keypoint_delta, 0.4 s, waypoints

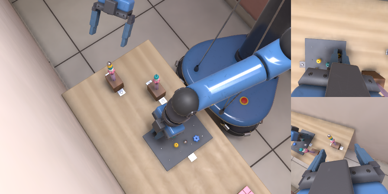R -125 809 461, -28 72 -63, -92 0 40, 94. L 23 969 195, -32 93 -18, -49 0 87, 14. Base. Camera 1002, -1 95 31, 100 2 0

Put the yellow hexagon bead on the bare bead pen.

R500500500 L499382569504500513481500532 B500500500
